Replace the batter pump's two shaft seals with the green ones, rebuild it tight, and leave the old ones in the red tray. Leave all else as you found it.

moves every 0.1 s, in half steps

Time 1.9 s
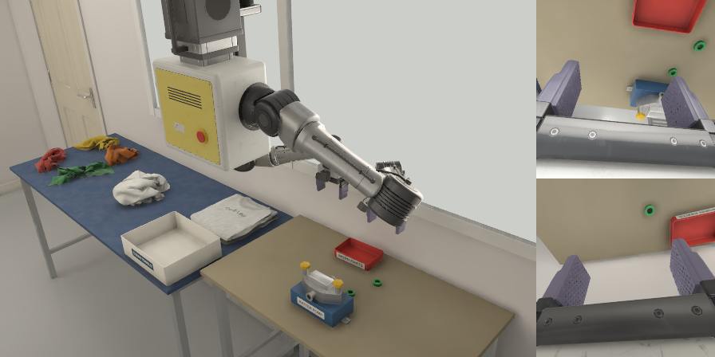C526 R575715590500600500430500572094e562648512 L541723664500600500570500428094e460685677

hold
L499500502
L496498507498496499500
L490496518496492499500e486502517
L481494528494488498500e477502530
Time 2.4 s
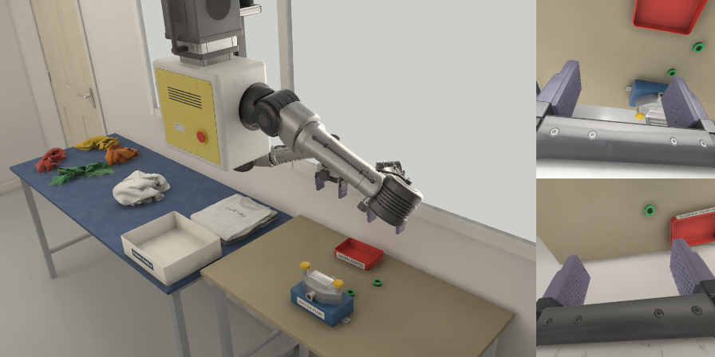C526 R575715590500600500430500572094e562648512 L540723665501600499572499430094e459685678

L473490540493482496500e468502541
L466484550488476495500e457502550
L458478559485474496500e448498558
L450470565485470496500e439494566
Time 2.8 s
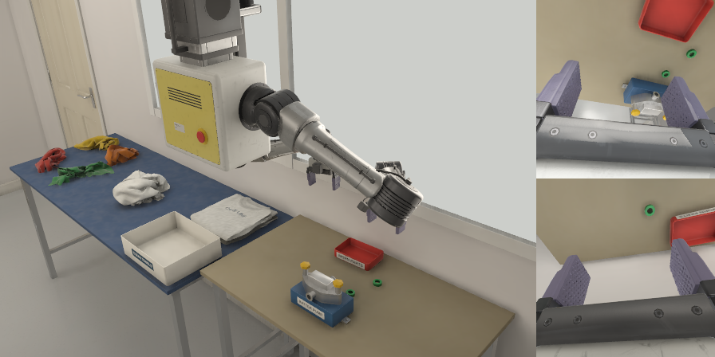C526 R575715590500600500430500572094e562648512 L533720675504600492581492442094e451686688

L441462566485468496500e429490571
L433454566484466494500e421484575
L425446567484468494500e414478576
L418438562484468497500e410470575
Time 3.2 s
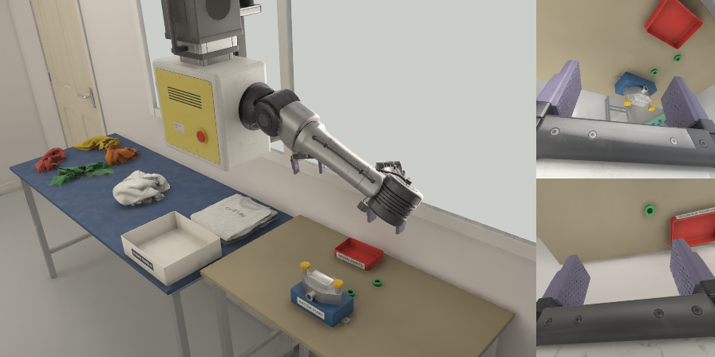C526 R575715590500600500430500572094e562648512 L520710688512598483592483464094e435683703

L412430554483468499500e408462571
L410424544484470500500e405454566
L406424536486472501500e404448560
L407424523486476504500e409444554
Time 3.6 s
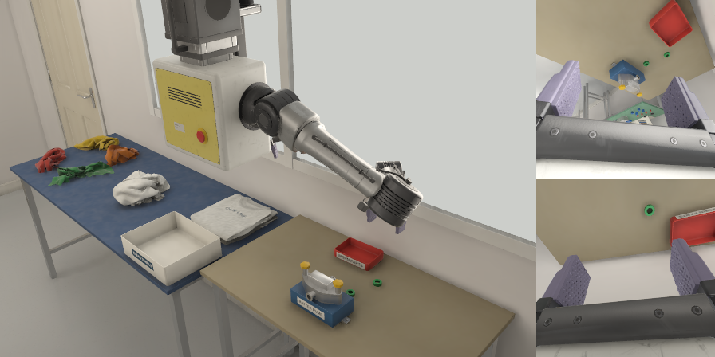C526 R575715590500600500430500572094e562648512 L501695698517595476597479487094e415674717

L407426513488478505500e413442547
L410430504489480507500e418442538
L415438496491482508500e424442530
L423446492492486509500e432446524
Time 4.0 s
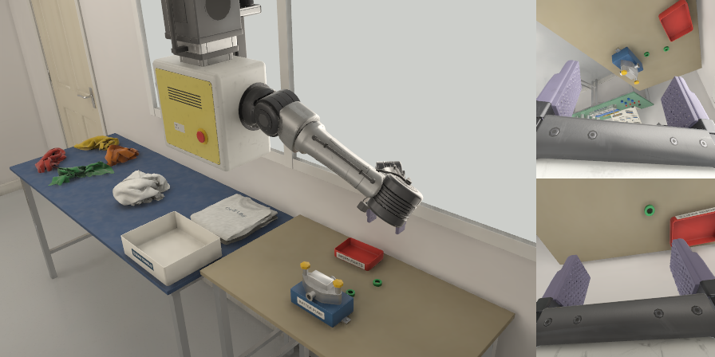C526 R575715590500600500430500572094e562648512 L483681700517594471599483503094e398662726

L434452488492488509500e445450519
L444462489495490509500e454458514
L455472488496494507500e465466507
L468480491498496506500e475476505
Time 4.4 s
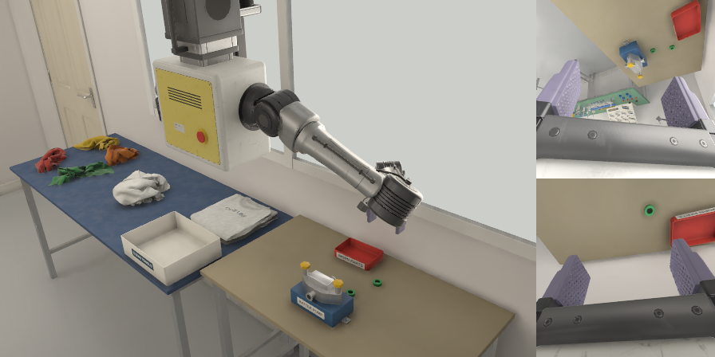C526 R575715590500600500430500572094e562648512 L470672697514594469599489510094e388653729

L481488494497498503500
hold
L498500499499500502500
hold
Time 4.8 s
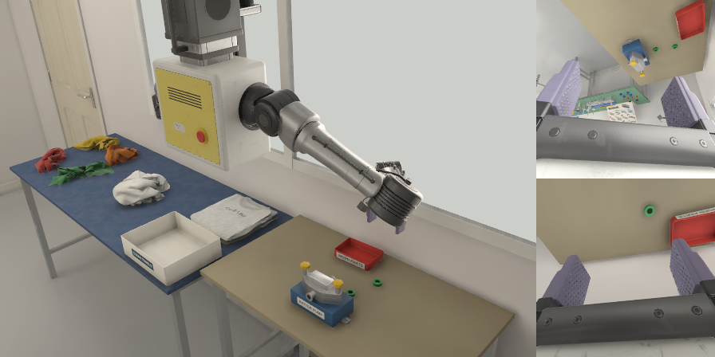C526 R575715590500600500430500572094e562648512 L468671696513594468599491512094e386651729

hold
hold
B500506500
B500516500
B500528500
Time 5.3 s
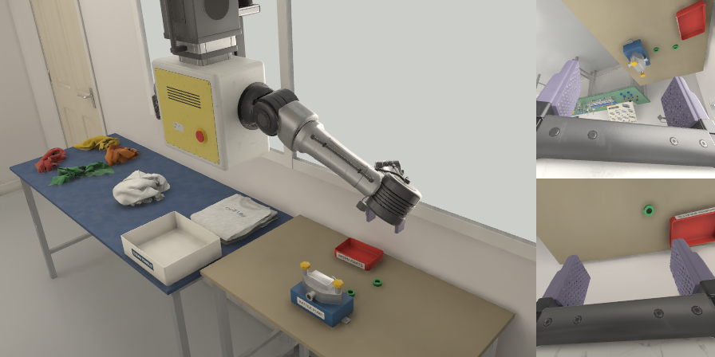C526 R574715591500600500430500572094e560648514 L467671697513594468599491512094e384651731

B501540501
B501550501
B500558501
B500563501
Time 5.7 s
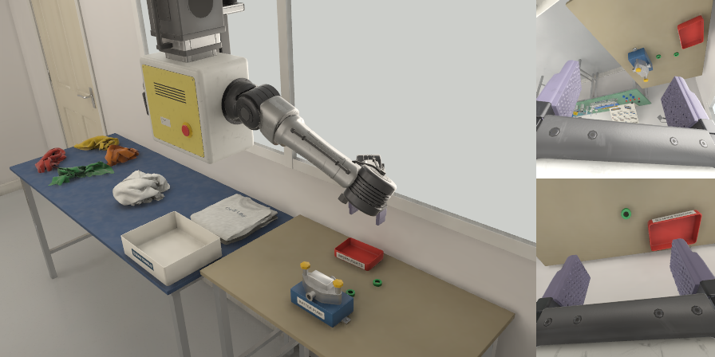C526 R560715606500600500430500571094e547648528 L453671712512594468599491512094e371651744

B501568501
B501570501
B501570501
B501568501
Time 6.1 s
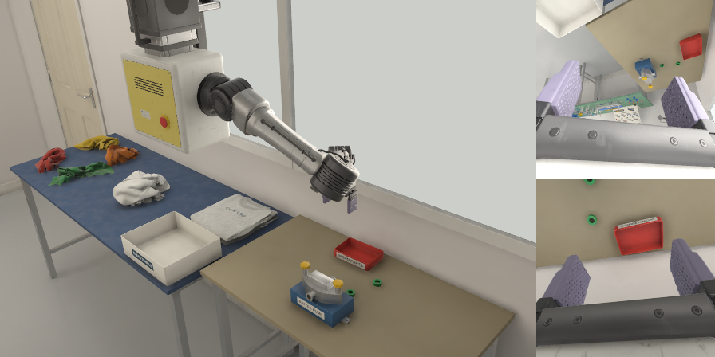C526 R540715627500600500430500571094e528648549 L433671733512594468599491512094e351651765

B501563501
B501557500
B501549500
B500539500
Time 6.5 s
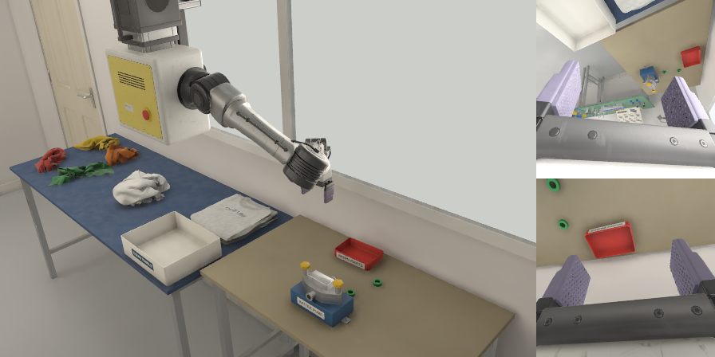C526 R524715645500600500430500571094e511648567 L416671751513594468599491512094e334651782

B500528501
B501516501
B500506498
B500500489
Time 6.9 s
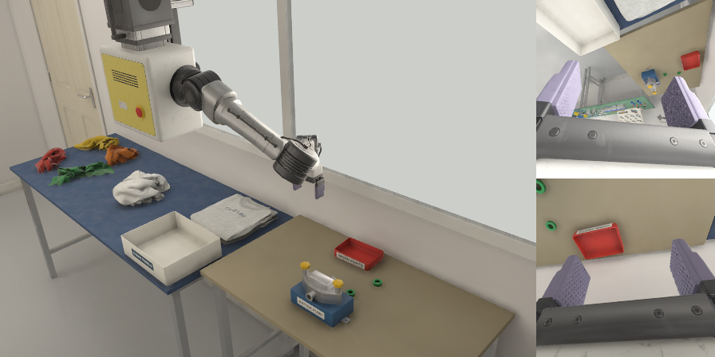C526 R518715651500600500430500571094e505648573 L410671757513594468599491512094e328651788

B500499475
B500500460
B500500446
B500500435
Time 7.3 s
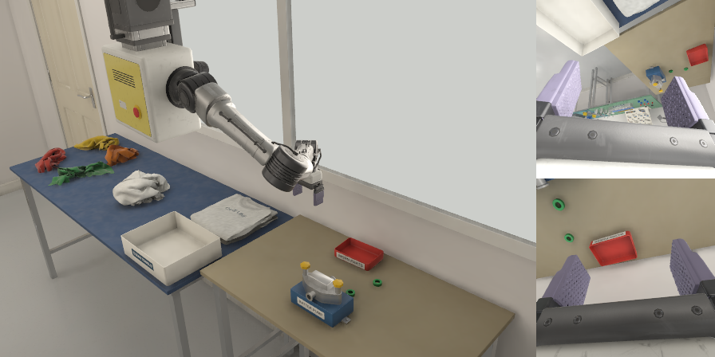C526 R517715638500600500437500578094e496648561 L420671754509594467600491502094e342651794

B500500428
B500501424
B500501423
B500500426
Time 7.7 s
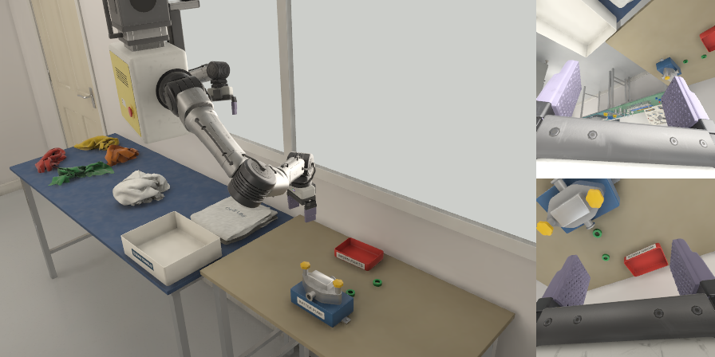C526 R509715611500600500455500589094e472648541 L439671745502594466598491481094e371651801

B500500432
B500500440
B500500452
B500500466
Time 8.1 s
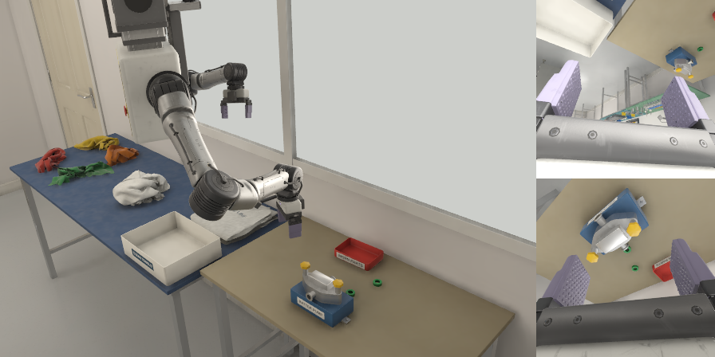C526 R498715591500600500472500596094e450648529 L453671735496594466593491464094e396651802

B500500481
hold
hold
hold
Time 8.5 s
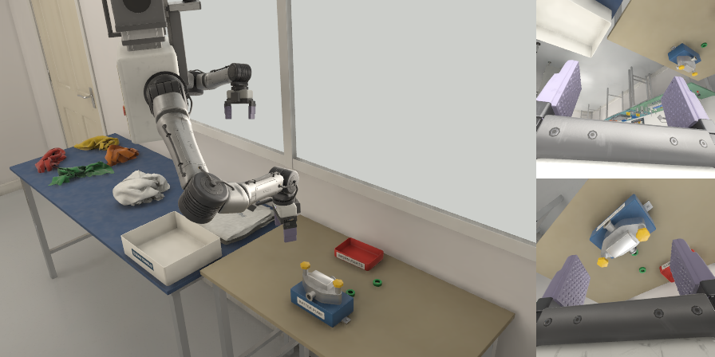C526 R496715588500600500475500597094e446648527 L456671733495594466592491461094e401651802

hold
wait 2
R502498501500502500500
R504498501500504500500
R507496504500506500500e509496502
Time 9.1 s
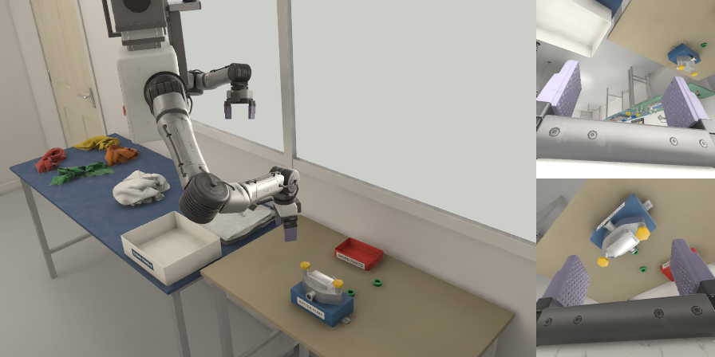C526 R497715588500600500476500597094e446648527 L456671733495594466592491461094e401651802

R509494505500508500500e514492502
R513490506500512500500e516492503
R515490504502516501500e517492504
R519488506502518501500e520490504
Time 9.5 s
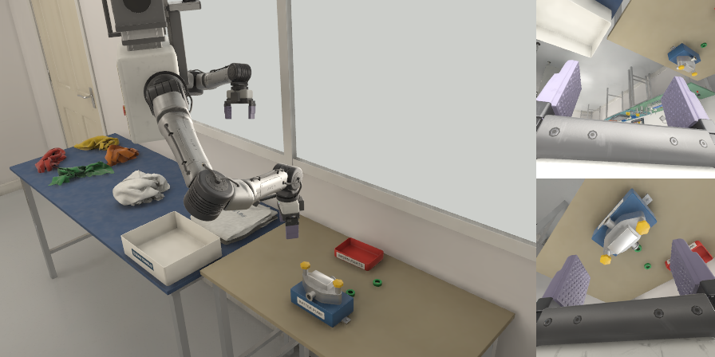C526 R499713589500600500484500599094e449646528 L456671733495594466592491461094e401651802

R522486505500520500500e523488504
R523482507499522502500e526486506
R523480507499524502500e527482505
R526478506499528502500e529480506
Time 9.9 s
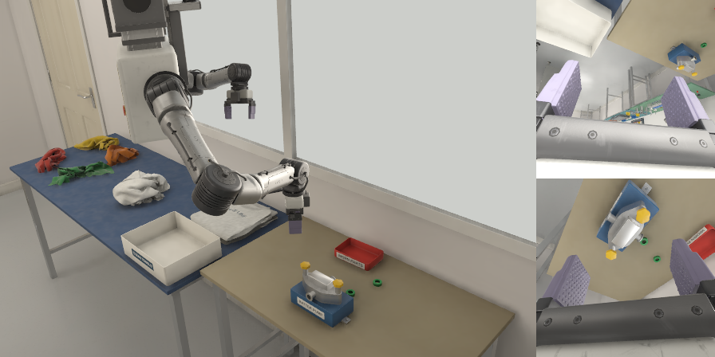C526 R504709591499600500502500600094e454643529 L456671733495594466592491461094e401651802

R529476503498530499500e527478505
R533470502498532499500e527474505
R531470500497536500500e529472503
R531466497497538500500e530466505
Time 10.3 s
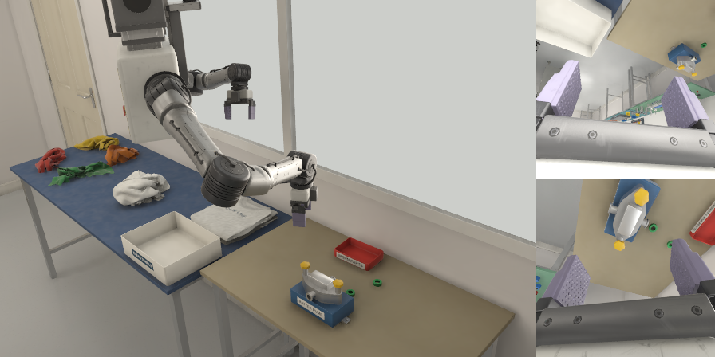C526 R510703591499600498527502596094e460638530 L456671733495594466592491461094e401651802

R532464496497540500500e526466504
R533462492497540500500e524462502
R533462492497542500500e523466504
R533458489498544499500e520460501
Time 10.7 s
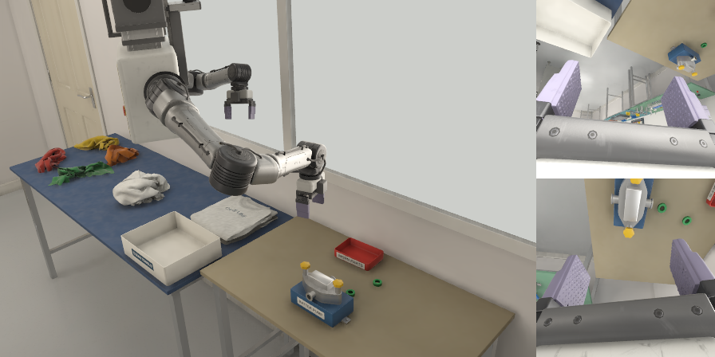C526 R517695589498600497554504584094e466631531 L456671733495594466592491461094e401651802

R530454486497546497500e516460500
R530454483497548497500e513456498
R528454482497548497500e513460500
R530452481497548497500e510462501
